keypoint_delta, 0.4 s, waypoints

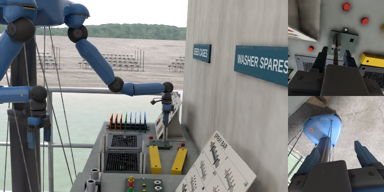R -458 464 1341, 0 100 0, -37 0 -93, 94. L 153 495 1880, -1 100 0, 1 0 -100, 44. Base. Camera 1459, 1 17 99, 100 -4 0

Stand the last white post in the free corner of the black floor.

L500531500501500500501500500 B500500500
